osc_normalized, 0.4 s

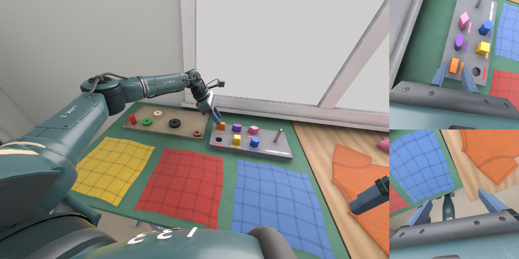R 328 -257 965, 0 0 -100, 0 -100 0, 110. L 622 151 860, 14 -55 -83, -97 -22 -1, 35. Base. Head 24 41. Camera 106 34 1250, 69 31 -66, 41 -91 0

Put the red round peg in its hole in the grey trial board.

[0.000, 0.000, 0.000, 0.000, 0.000, 0.000, -1.00, -0.119, 0.425, 0.041, 0.014, 0.026, 0.352, 0.36, 0.000, 0.000, 0.000, 0.000, 0.000]
